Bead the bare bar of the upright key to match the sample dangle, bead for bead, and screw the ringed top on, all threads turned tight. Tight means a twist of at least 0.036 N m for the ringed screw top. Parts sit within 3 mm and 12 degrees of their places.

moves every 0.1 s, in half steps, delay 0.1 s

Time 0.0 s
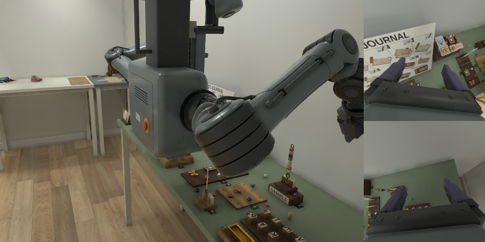C518 R613569410552580531541509409094e518541352 L532576612558581490491495401094e420541612

hold
B497501500
B490502500
B481504500
B471505500
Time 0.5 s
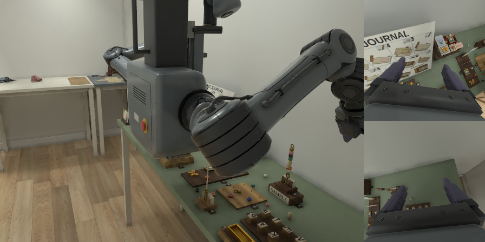C518 R611568409552579531542509409094e517541352 L530576612558581490491495401094e418541612

B462507500
B454509499
B447511499
B442511500
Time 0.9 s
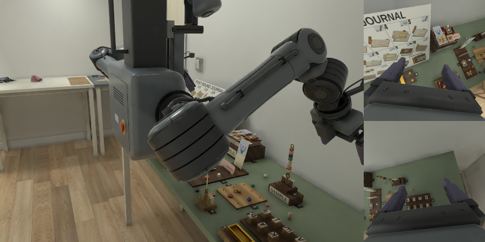C518 R593568404552579531541509409094e501541348 L512576607558581490491495401094e403541608

B438512500
B436512499
B434513499
B435513500
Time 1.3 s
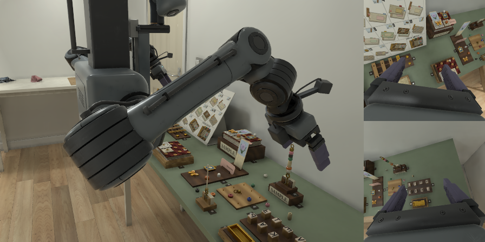C518 R562569397552580531541509409094e466541339 L481576600558581490490495401094e369541600

B437512500
B439512499
B444511499
B450510500
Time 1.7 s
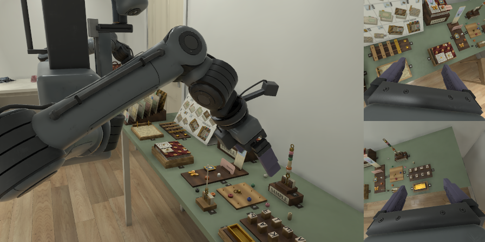C518 R534569390552580531541509409094e439541333 L454576593558581490490495401094e342541594

B457508500
B465507500
B473505500
B483503500
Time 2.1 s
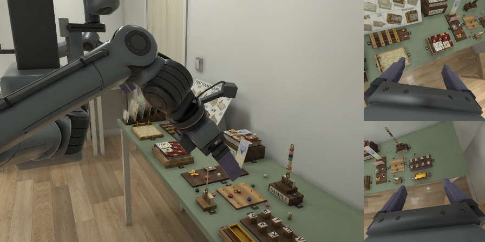C518 R519569386552580531541509409094e426541330 L439576589558581490490495401094e329541590

B492501500
hold
hold
hold
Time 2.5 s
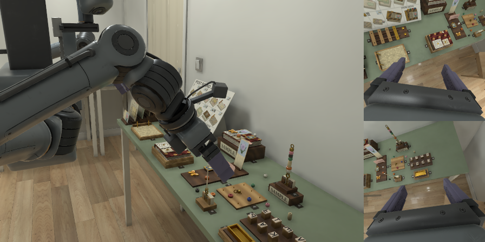C518 R517568386552579531541509409094e421541328 L436576589558581490490495401094e324541589

hold
hold
R502500500
R505502505502500500500
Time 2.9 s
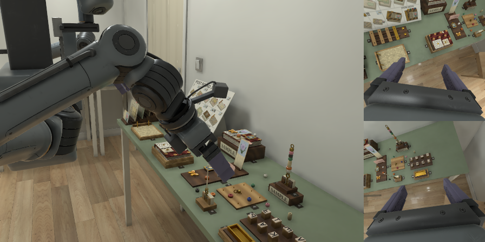C518 R517569386552580531541509409094e421541328 L436576589558581490490495401094e324541589

R510506511506500501500e517510498
R515510516510498502500e524520496
R521512524512498501500e530526495
R527514533514498503500e542524496
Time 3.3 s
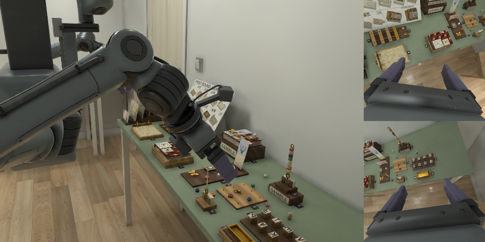C518 R519570388551578536542514410094e424543328 L436576589558581490490495401094e324541589

R531516541516496504500e550528498
R535518550516496504500e558532500
R536518561517494506500e569532505
R538518569516494508500e578532509
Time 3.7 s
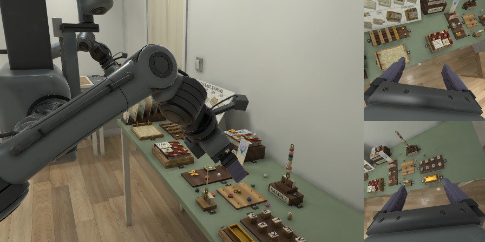C518 R527574400546575548544528415094e439551328 L436576589558581490490495401094e324541589

R540518578515492508500e584528517
R540518588515492508500e587524524
R537516598512492509500e591516531
R534516603508492508500
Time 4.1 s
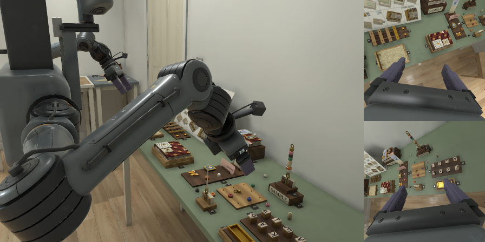C518 R535578417539572557546539420094e454556331 L436576589558581490490495401094e324541589

R531516609506490508500
R526512612502490507500e591492556 Le500502500
R519510612497492505500e585478563
R518506618493492502500e585466573
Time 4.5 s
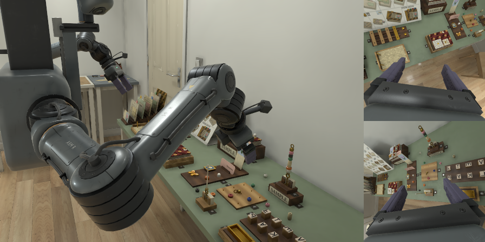C518 R541581444529573562550544425094e479555346 L436576589558581490490495401094e324541589

R514510611491492502500e574460576
R508508599488496499500e563458578
R508506591486498497500e552448579
R509506581485498494500e542446579
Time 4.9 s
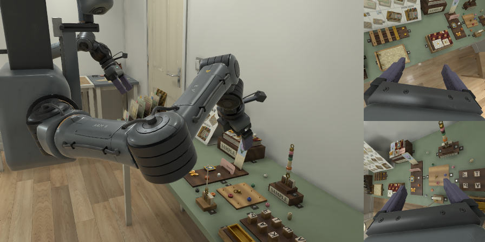C518 R544583464527578557553538424094e491548359 L436576589558581490490495401094e324541589

R511502571484500490500e531442576
R511500563483500487500e522442576
R512496552483502487500e515444572
R514494543485504486500e506444565
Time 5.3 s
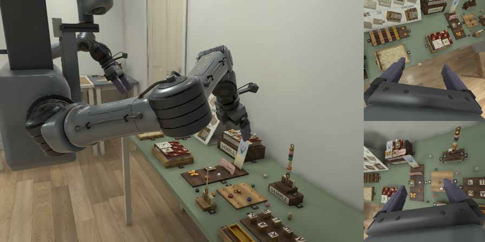C518 R547583481534583545555522419094e499532380 L436576589558581490490495401094e324541589

R516492535485504486500e500448558
R516490527487504486500e497454553
R515488522489504487500e495460546
R515488516491504487500e492466539
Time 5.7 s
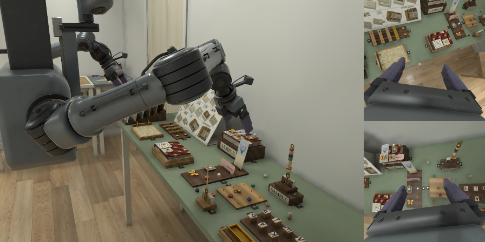C518 R550581488543583536554508416094e498522392 L436576589558581490490495401094e324541589

R512490511493504488500e492474531
R508492508494502490500e494482523
R507494506495502495500e496488516
Re498494508
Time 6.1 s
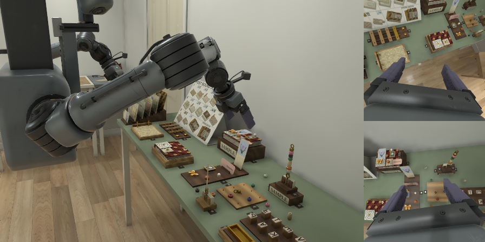C518 R552579490550581531553500415094e497517398 L436576589558581490490495401094e324541589

hold
hold
R514522510500500500460
R530546520500500500460
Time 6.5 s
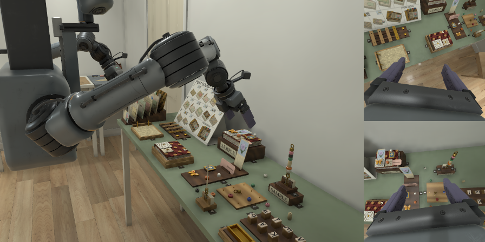C518 R553580490550581531552500415094e497517398 L436576589558581490490495401094e324541589

R541564527500500500460
R547572528
R550576529
R550576531500500498460e518538544
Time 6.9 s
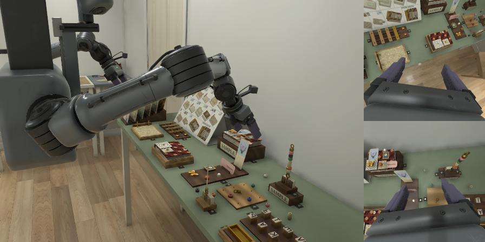C518 R564596496550581530552500415070e503526407 L436576589558581490490495401094e324541589

R550576531502500499460
R548576531502500500473
R548576531
R550576531
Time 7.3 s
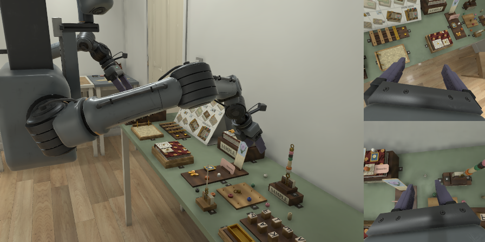C518 R574613503550581531552500415039e506537419 L436576589558581490490495401094e324541589

R550576531500498498500
R547574528
R538564522
R525548516
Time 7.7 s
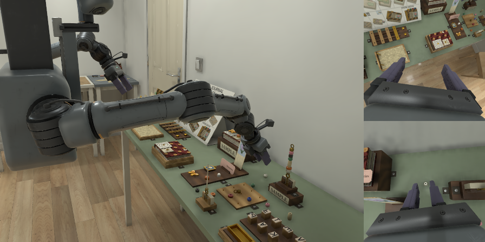C518 R583628509550581531553500415029e507547428 L436576589558581490490495401094e324541589

R512526509
R503508503
hold
R500500498
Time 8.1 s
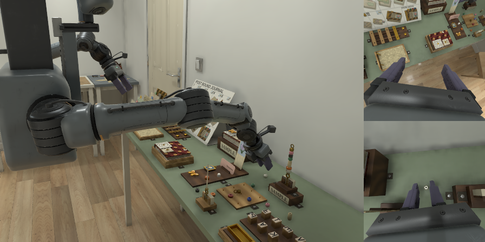C518 R586633511550581531553500415029e507553433 L436576589558581490490495401094e324541589

hold
hold
R507526504
R513552507500502500500
R509552506
